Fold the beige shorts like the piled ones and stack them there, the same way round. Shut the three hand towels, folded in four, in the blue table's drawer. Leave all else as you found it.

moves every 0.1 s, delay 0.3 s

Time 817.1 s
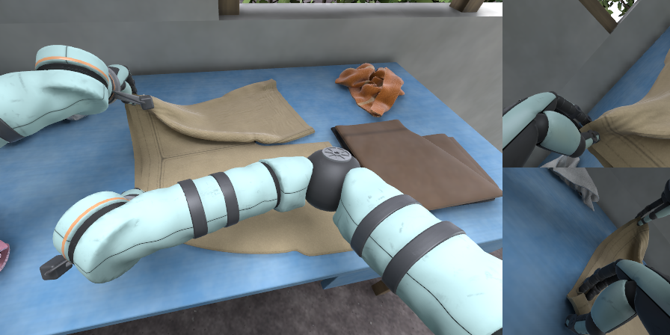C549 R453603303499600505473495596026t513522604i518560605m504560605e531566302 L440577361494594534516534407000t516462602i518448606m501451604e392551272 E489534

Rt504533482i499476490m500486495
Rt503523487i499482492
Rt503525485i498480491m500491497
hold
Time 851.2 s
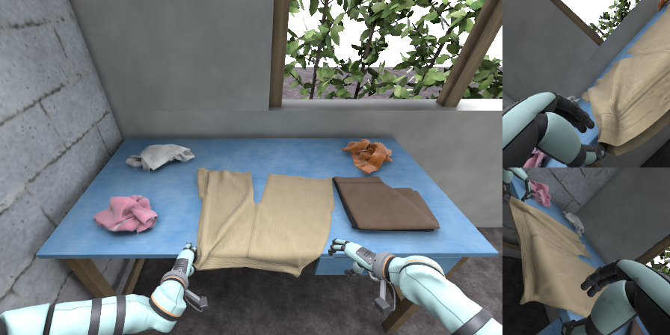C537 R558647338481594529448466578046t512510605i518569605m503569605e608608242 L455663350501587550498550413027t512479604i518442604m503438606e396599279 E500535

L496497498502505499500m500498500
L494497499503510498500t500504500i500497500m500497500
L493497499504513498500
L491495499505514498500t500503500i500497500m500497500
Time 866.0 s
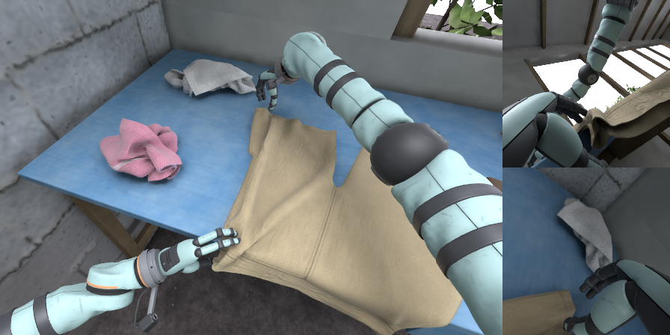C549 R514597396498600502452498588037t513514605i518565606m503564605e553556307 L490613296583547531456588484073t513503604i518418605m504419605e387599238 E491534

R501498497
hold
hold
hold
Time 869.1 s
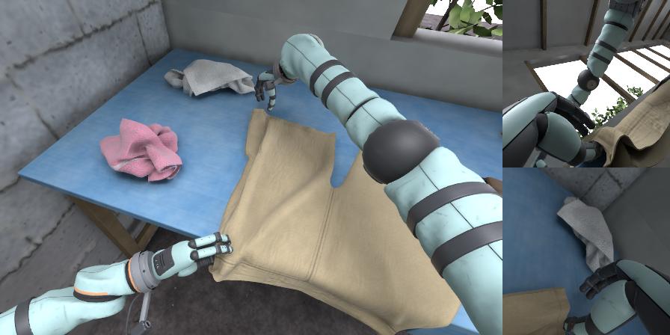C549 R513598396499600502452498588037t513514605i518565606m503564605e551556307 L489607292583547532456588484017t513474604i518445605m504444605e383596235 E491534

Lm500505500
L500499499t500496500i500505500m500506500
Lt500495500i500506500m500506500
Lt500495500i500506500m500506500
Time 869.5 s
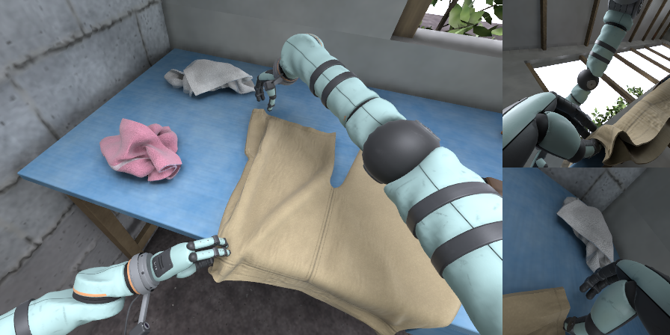C549 R513598396499600502452498588037t513514605i518565606m503564605e551556307 L488607292583547532456588484009t513471604i518449605m504449606e383596235 E491534

Lt500495500i500507499m500507499
Lt500493500i500508498m500508499
Lt501488497i499508497m500506497
Lt503471487i497518491m501511493
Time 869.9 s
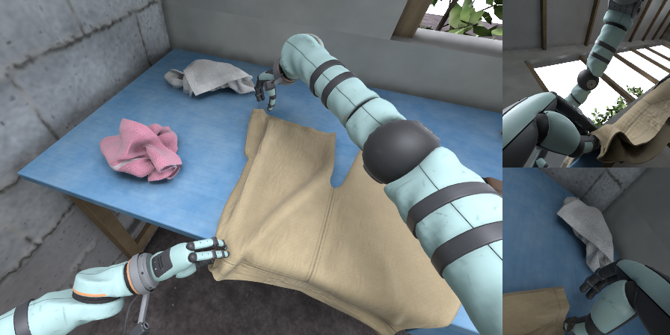C549 R513598396499600502452498588037t513514605i518565606m503564605e551556307 L488608292583547532456588484001t513468605i518455606m503455607e383596235 E491534

Lt506455475i495528483m502518489
Lt507452470i495532480m502520488
hold
hold
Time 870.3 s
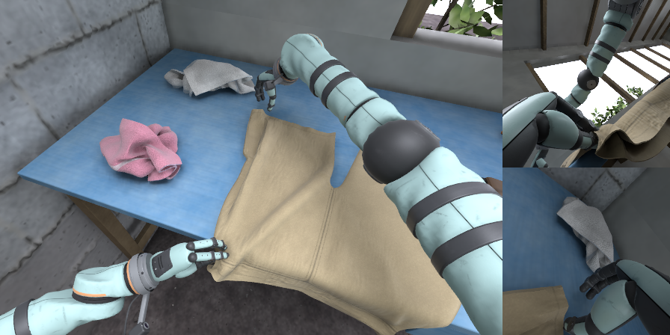C549 R513598396499600502452498588037t513514605i518565606m503564605e551556307 L488607292583547532456588484000t513467606i519457606m504456607e383596235 E491534

Lt507454470
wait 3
R498498495500498500500t500499500i500501500m500501500
R495498493500496500500t500497500i500502500m500503500
R493498491500495500500i500503500
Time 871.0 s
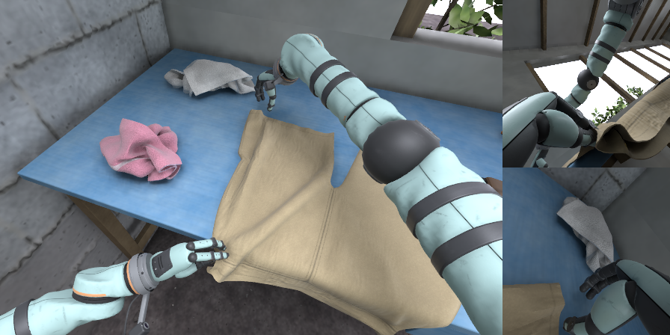C549 R513598396499600502452498588037t513514605i518565606m503564605e551556307 L488607292583547532456588484000t513466606i519457606m503458606e383596235 E491534

R492498489500493499500i500502500
R492498489499492499500t500496500i500503500m500503500
R493499490499492500500t500498500
R494499491499492500500t500495500i500504500m500505500
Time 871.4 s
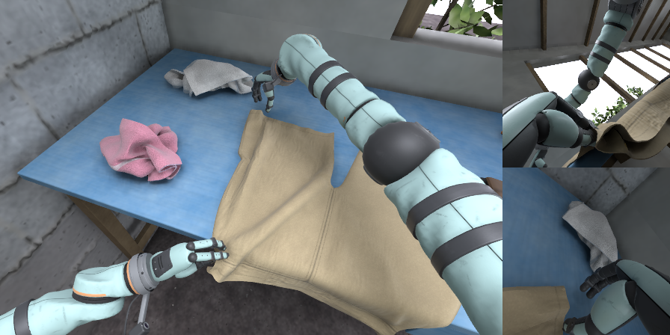C549 R510598394499600502447498585041t513512605i518567606m503567605e552557306 L488607292583547532456588484000t513466606i519457606m503458606e383596235 E491534

R495500493499493500500t500498500i500502500m500502500
R497500494500494500500t500496500i500504500m500504500
R499500495500495500500
R501503496
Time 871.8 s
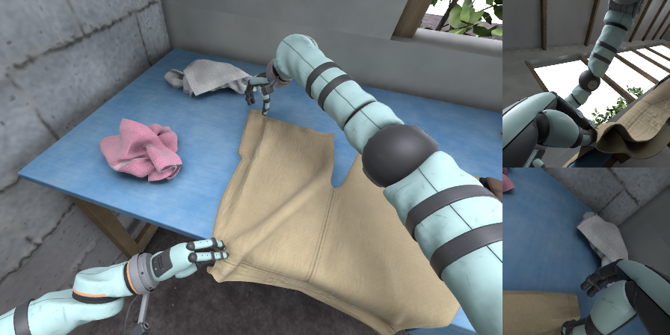C549 R507598391500600500437500577048t513509605i518570606m503570605e551557306 L488607292583547532456588484000t513466606i519457606m503458606e383596235 E491534

R501505496
R500507496
R501509497
R501507497
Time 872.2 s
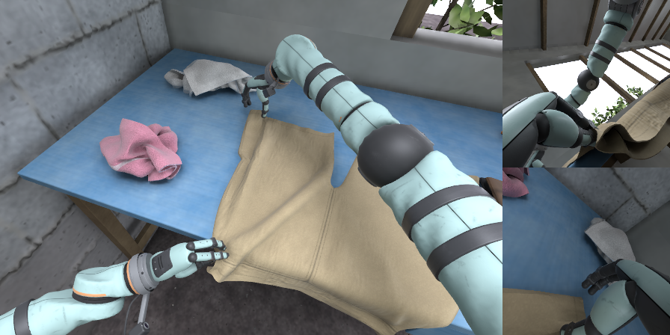C549 R506600390500600500432500574054t513506605i518573606m503573605e550558306 L488607292583547532456588484000t513466606i519457606m503458606e383596235 E491534

R501503497
R501500497
R501499497
hold
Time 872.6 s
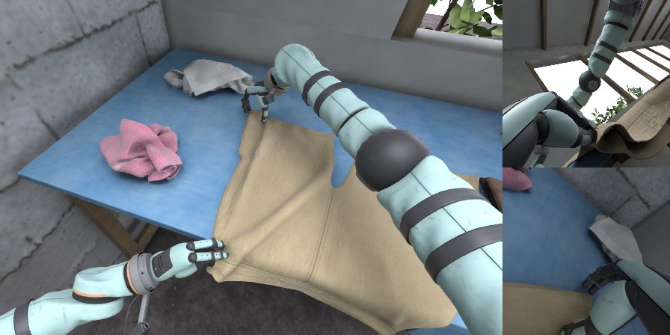C549 R506604390500600500432500574054t513506605i518573606m503573605e550559306 L488607292583547532456588484000t513466606i519457606m503458606e383596235 E491534

hold
Rt500502500i500499500m500497500
Rt500508500i500496500
Rt502525496i499485499m500492499
Rt503540488i499474495m500486497
Rt504538485i499473493m500483496
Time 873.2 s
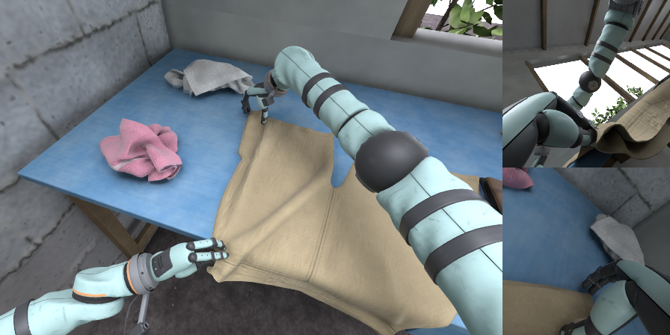C549 R506604390500600500432500574053t513507605i518573606m503572605e550560306 L488607292583547532456588484000t513466606i519457606m503458606e383596235 E491534

Rt502522491m500486497
Rt500505499i500494498m500491499
R502497497t499495503i501499500m500499501
R502497496t499485507i501505503m500504503
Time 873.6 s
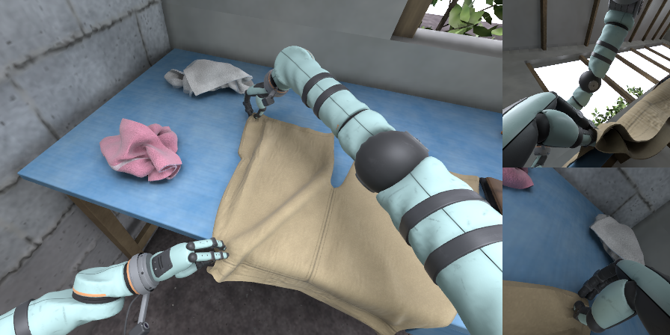C549 R506604390500600500432500574000t515543595i517549602m503557602e550560306 L488607292583547532456588484000t513466606i519457606m503458606e383596235 E491534

R501497496t498476507i501511503m500509503
R502496496t499481506i500508503m500505503
R502495496t499489503i500505501m500502501
R502495497t500499501i500498500m500498500
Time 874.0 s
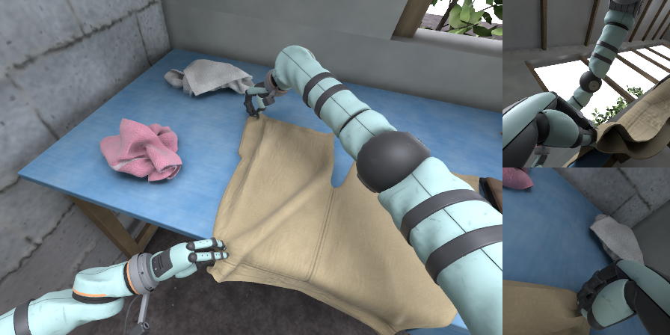C549 R506604390500600500432500574005t514536600i517551603m503555603e551560306 L488607292583547532456588484000t513466606i519457606m503458606e383596235 E491534

R501495497t500507499m500499499
R501495497t501518495i500490497m500496498
R502495497t503529488i499483494m500492497
R502495497t505536479i499476489m501487495
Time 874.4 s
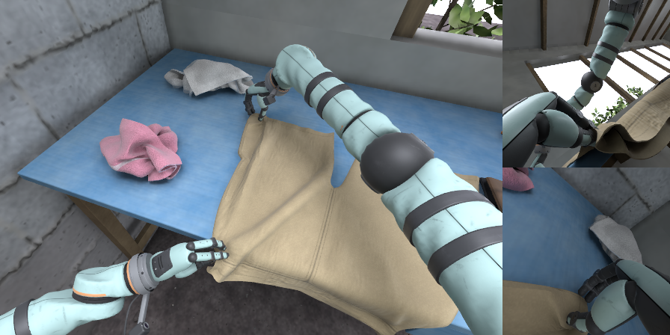C549 R506602389500600500432500574023t513522604i518557605m503558605e552560306 L488607292583547532456588484000t513466606i518457606m503458606e383596235 E491534

R501496497t504527483
Rt499483507i501506503m500504503
Rm499505504
hold
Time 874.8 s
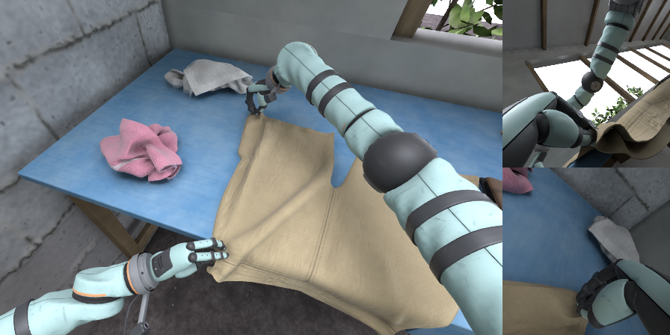C549 R507601389500600500432500574000t513544597i517547602m504548601e553560306 L488607292583547532456588484000t513466606i518457606m503458606e383596235 E491534

hold
hold
hold
hold
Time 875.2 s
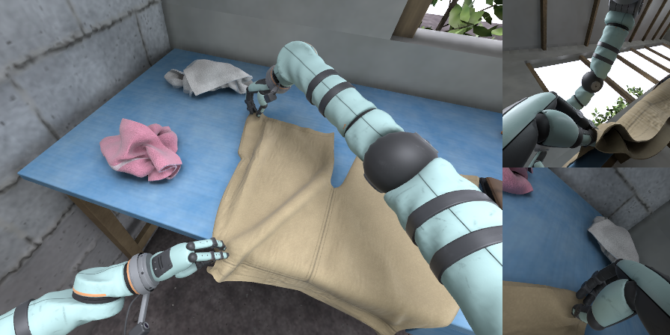C549 R507601389500600500432500574012t512528604i518553605m503553605e553560306 L488607292583547532456588484000t513466606i518457606m503458606e383596235 E491534

hold
R501497497500503501500t500499500i500501500m500501500
R500496497500506501500t500497500i500502500m500503500
R500495498500509502500i500503500
R500494498500512503500
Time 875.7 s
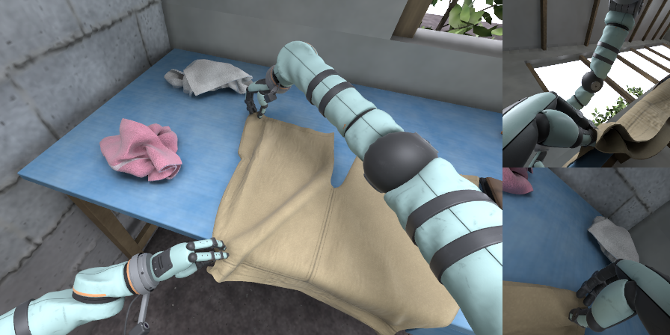C549 R507601389499600500434499575014t513526605i518553605m503553605e554561306 L488607292583547532456588484000t513466606i518457606m503458606e383596235 E491534

R500495497500513503500t500497500i500503500m500503500
R500496497499513502500
R500496498499514502500t500496500i500504500m500504500
R499496498500514503500t500498500i500502500m500502500
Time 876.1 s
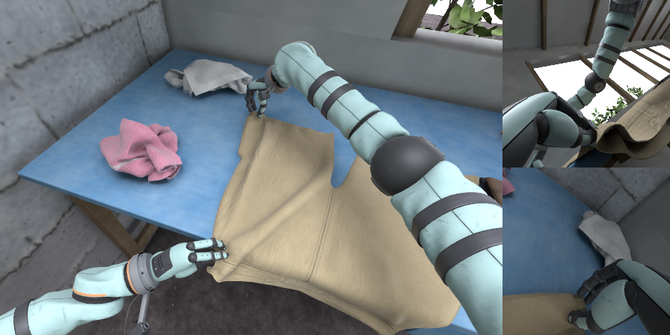C549 R506599389496600500447498585020t512523605i518556605m503556605e558562305 L488607292583547532456588484000t513466606i518457606m503458606e383596235 E491534

R499497498500513503500t500495500i500504500m500504500
R500498497500513503500t500498500i500502500m500502500
R500498497500513503500t500495500i500505500m500505500
R499498498500513503500t501498500i500502500m500502500
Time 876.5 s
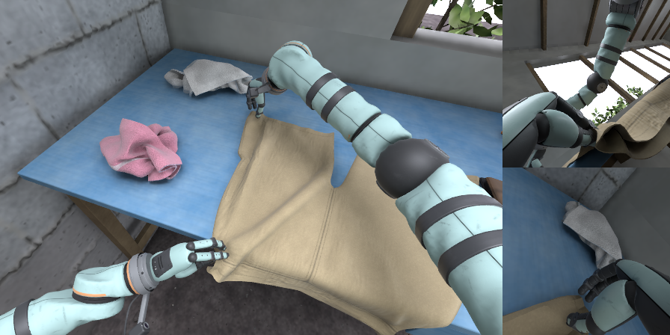C549 R505598388492600501466497594027t512520605i518559605m503560605e559563305 L488607292583547532456588484000t513466606i519457606m503458606e383596235 E491534

R499499498500513503500t501496500i500504500m500504500
R499500498500512503500t500498500i500501500m500501500
R498502498501512503500t500497500i500503500m500503500
R498503498501513503500
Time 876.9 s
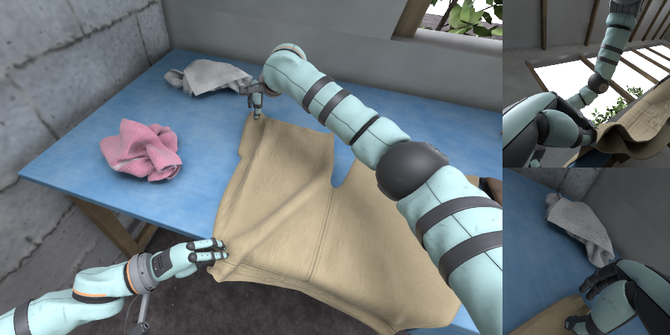C549 R505599388488599503486496599035t513516605i518563605m503563605e559564305 L488607292583547532456588484000t513466606i519457606m503458606e383596235 E491534

R499503498501513503500t500497500
R500503498501512503500i500502500m501502500
R500504498501509502500
R500504498501506501500
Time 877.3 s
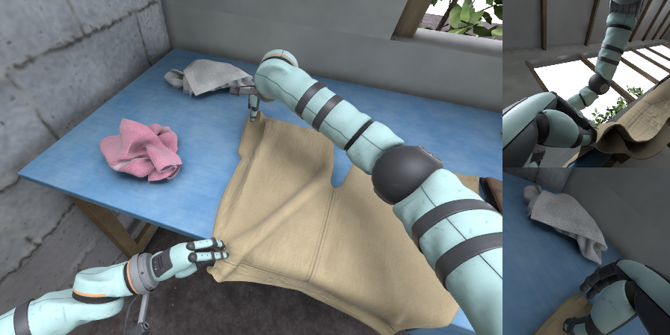C549 R504600388484598507506494600040t513513605i518566605m503566605e558566304 L488607292583547532456588484000t513466606i519457606m503458606e383596235 E491534

R501504499
R501505499
R501506499
R501506498
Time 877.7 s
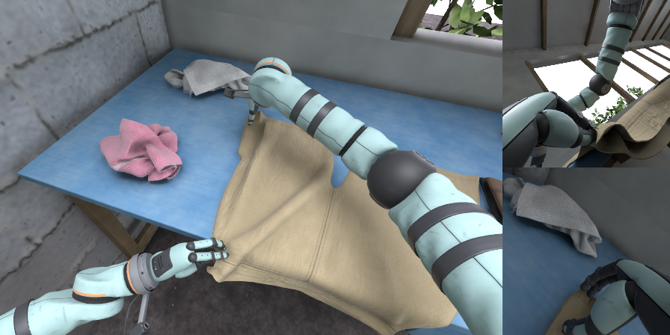C549 R504603388482598509516493598043t513512605i518567605m504567605e557568304 L488607292583547532456588484000t513465606i519457606m503458606e383596235 E491534

R501505498
R500503499
hold
R501502499
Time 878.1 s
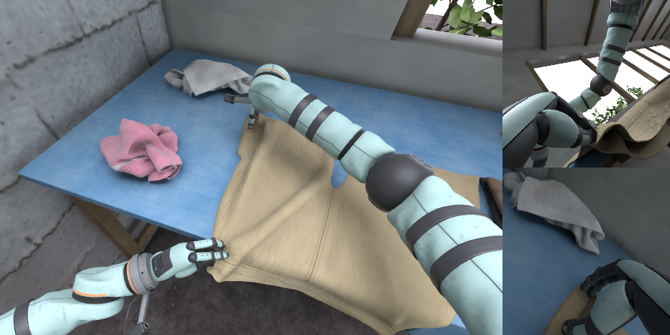C549 R504606388482598510516493598043t513512605i518567605m504568605e557569304 L488607292583547532456588484000t513465606i519457606m503458606e383596235 E491534

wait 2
Rt500501500i499498500m500498500
Rt501510499i499494500m500497500
Rt502521496i499487498m500493499
Rt502529492i500483496m500491497
Rt501521494m500491498
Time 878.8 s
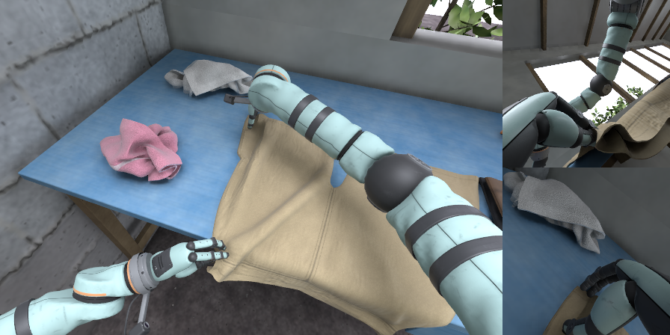C549 R504606388482598509516494598042t513512604i518566605m504567605e557569304 L488608292583547532456588484000t513465606i519457606m503458606e383596235 E491534

Rt500507498i500494499
Rt499497502i500501501m500497501
Rt499493503i500503502
Rt499494503
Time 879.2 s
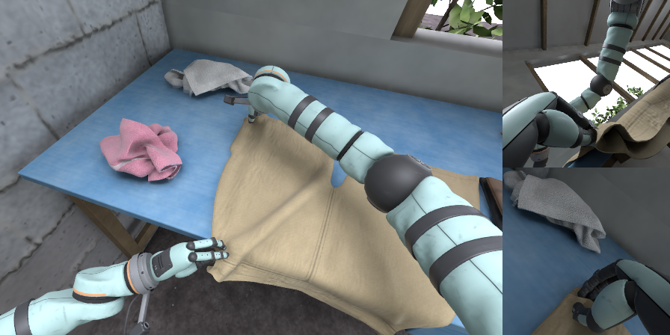C549 R504606388482598509516493598006t514536599i518550602m504559603e557569304 L488607292583547532456588484000t513465606i519457606m503458606e383596235 E491534

Rt499493503i500504502m500500501
Rt499490502i500506501m499502501
Rt499488502i500508501m499504501
Rt500489501
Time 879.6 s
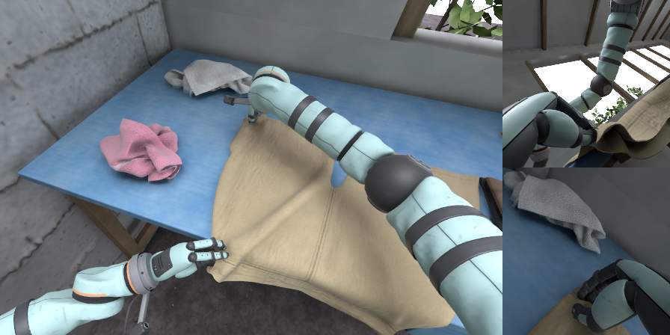C549 R504606388482598510516493598011t514531602i518553604m504557604e557569304 L488607292583547532456588484000t513465606i519457606m503458606e383596235 E491534

Rt500490501m500504501
Rt499491501m500503501
Rt499491501m500503501
Rt499497501i500498500m500500501
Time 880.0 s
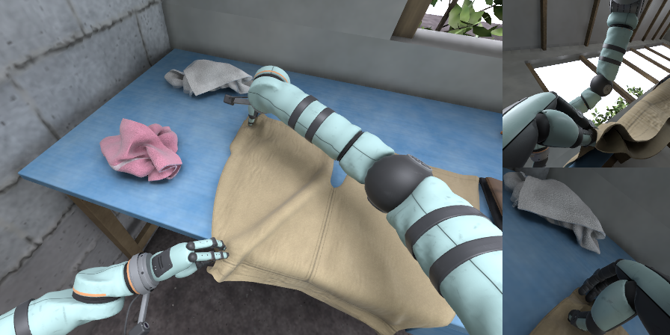C549 R504606388482598510516493598025t513522604i518560605m503560604e557569304 L488608292583547532456588484000t513465606i519456606m503458606e383596235 E491534

Rt500508499i500495499m500498500
Rt501521495i500488497m500493498
Rt503531488i499482494m500490496
Rt503529487i499482493m500489496
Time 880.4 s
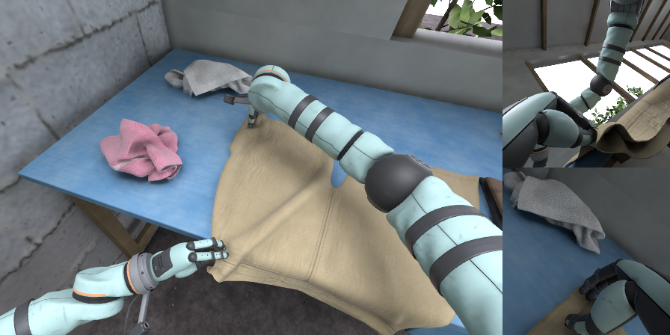C549 R504606388482598510516493598028t513519604i518559605m503561605e557569304 L488608292583547532456588484000t513465606i519456606m503458606e383596235 E491534

Rt502516493i500489496m500492498
Rt500507498i500494499m500496500
Ri500493499
Rt500506498i500493499m500497500
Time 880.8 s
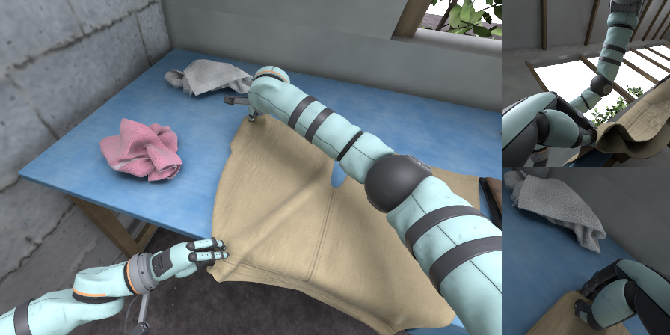C549 R504606388482598510516493598001t514537600i517550602m503553602e557569304 L488607292583547532456588484000t513465606i519456606m503458606e383596235 E491534

Rt500508498i500492498m501496500
Rt500510496i500491497m501495499
Rt501513495i499489496m501494499
Rt503525485i499480490m500489495
Rt504529481i499478488m500487494
Ri499477488
Rt504529481
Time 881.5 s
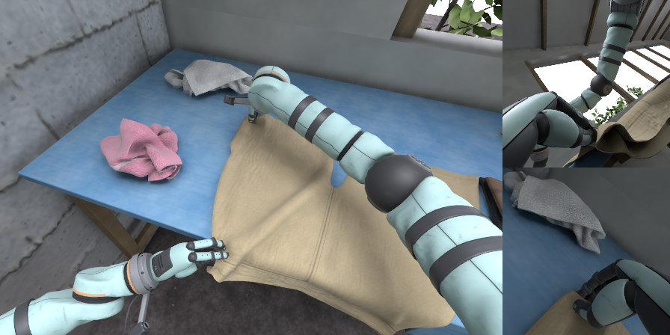C549 R504606388482598510516493598000t515537601i518549604m503551604e557569304 L488608292583547532456588484000t513465606i519456606m503458606e383596235 E491534

Ri498476488m501487495
Rt503530480i498476487
Ri498475487m501487494
Rm500486494
Rt503531479
Ri499475486
Ri499474486
Rt504532479
hold
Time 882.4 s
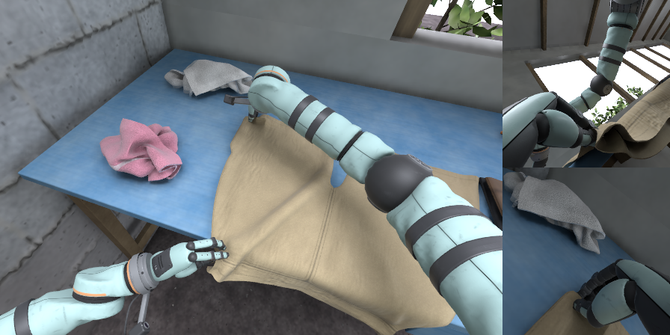C549 R504606388482598510516493598000t515537602i517549605m502549604e557569304 L488608292583547532456588484000t513465606i519456606m503458606e383596235 E491534

R501499499
R501497499t504532478
R501494499i499473485m502486493
R501490499
R501489498e499492502
R501489498t504533478e499492502
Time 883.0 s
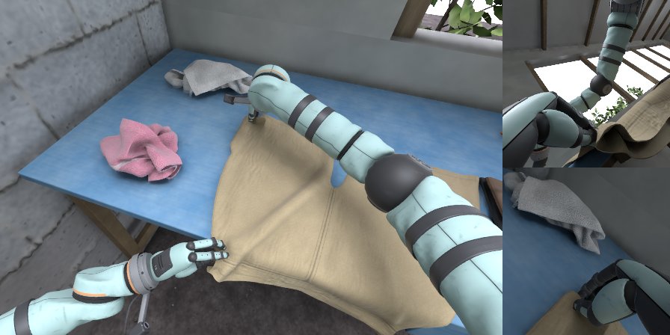C549 R504605388483598510516493598000t515537602i517549605m502548605e557569304 L488607292583547532456588484000t513465606i519456606m503458606e383596235 E491534

R500489499e498494502
R500490499
R500492499
R501494499t504533477
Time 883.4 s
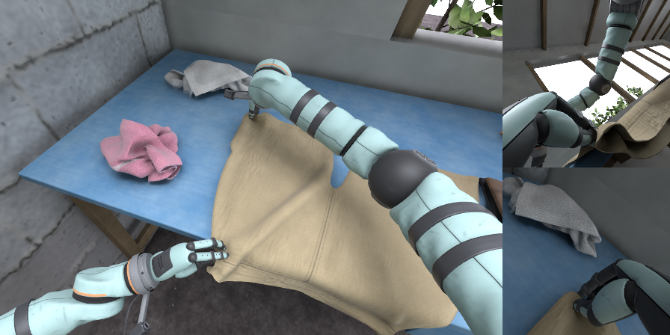C549 R504602388483598510516493598000t515537602i517549605m502548605e558566305 L488608292583547532456588484000t513465606i519456606m503458606e383596235 E491534

Rm502486493
hold
hold
Ri498472485
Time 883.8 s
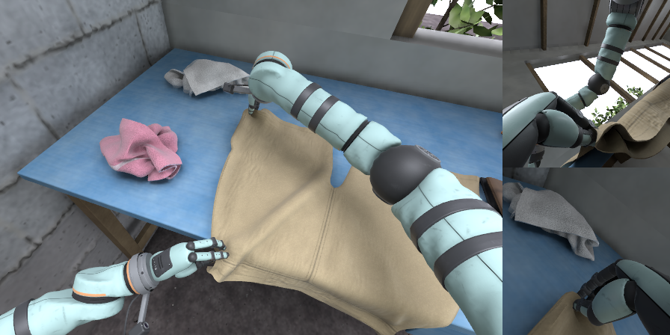C549 R504599388482598510516493598000t515537602i517549605m503548605e558565305 L488607292583547532456588484000t513465606i519456606m503458606e383596235 E491534

hold
R501499499
Rt503534477
Ri498472484
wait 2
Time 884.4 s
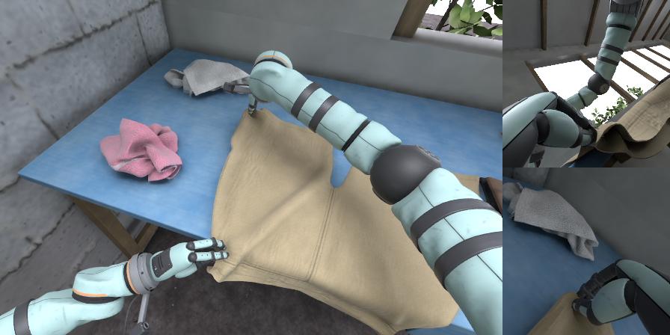C549 R504599388482598509516493598000t516537603i518549606m508548605e558565305 L488607292583547532456588484000t513465606i519456606m503458606e383596235 E491534

R500491499500500501500 L499493500499501502500
R500483499500499502500t503534476 L498487501498502505500
R501476499501498503500 L497481501498504507500
R501470499501498504500 L497477501497505509500
R501468498501498504500 L499476501497505510500
R502469497501499504500 L500478500497505509500
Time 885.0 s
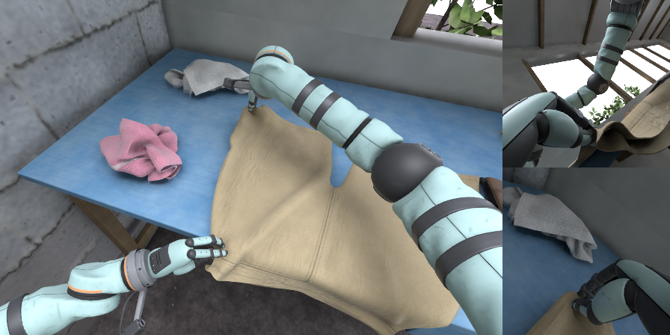C549 R504595388480598509515494599000t516537603i518549606m508548605e559563305 L487604293581551529452586483000t513465606i519456606m503458606e380588240 E491534

R505469496501500504500 L501480498497504508500
R508469495502500504500 L503480498498504508500
R512470493502500503500 L505481498499504509500
R515471492501501503500 L507482497498503509500
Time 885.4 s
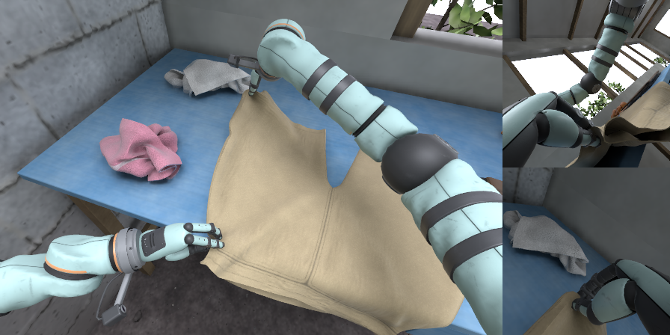C549 R504581388474596511514493599000t516537603i518549606m508548605e562559306 L486595293575563521439577484000t513465606i519456606m503458606e375570250 E491534

R518471491501501503500 L508483496498503508500
R520472490501501503500 L509484496498504508500
R521474490501501504500 L509485495498504508500
R522475490501500504500 L509485495498504508500
